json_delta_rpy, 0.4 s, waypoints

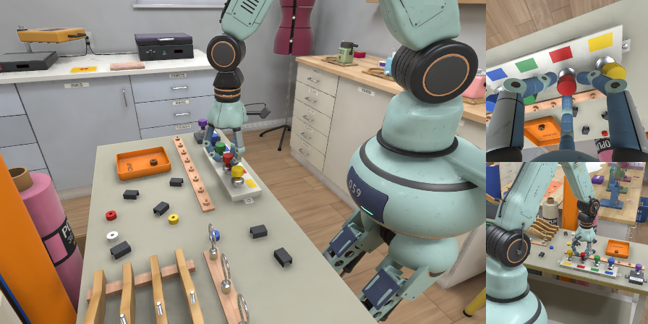R 374 -139 68, 1 0 -100, 65 76 0, 34, tips 0 -25 146, 22 12 147, -22 13 146. Base. Camera 507 478 412, -23 -84 -50, -96 26 1

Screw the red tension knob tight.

{"arm": {"position": {"x": 0.0, "y": 0.1, "z": -0.1}, "rotation": {"roll": 0.0, "pitch": 0.1, "yaw": 32.4}, "grip": 0.15, "thumb": {"thumb_x": 0.0, "thumb_y": 7.2, "thumb_z": 0.0}, "index": {"index_x": -5.4, "index_y": -2.7, "index_z": 0.1}, "middle": {"middle_x": 5.1, "middle_y": -3.3, "middle_z": 0.0}}, "base": {"forward": -0.1, "left": 0.0, "turn_left": 0.0}}
